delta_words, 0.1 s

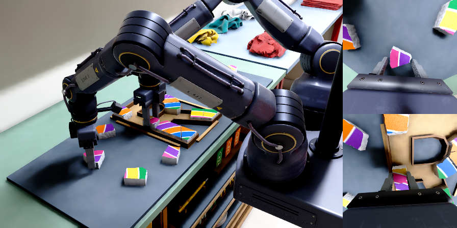R -70 619 978, 0 100 0, 56 0 83, 36. L -235 633 804, 0 100 0, 23 0 -97, 68. Base. Camera 675, 0 52 85, 100 1 0

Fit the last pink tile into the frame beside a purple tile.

R right 1 down 5 near 1 close 4 L right 0 tipaway 0 close 18 B500500500
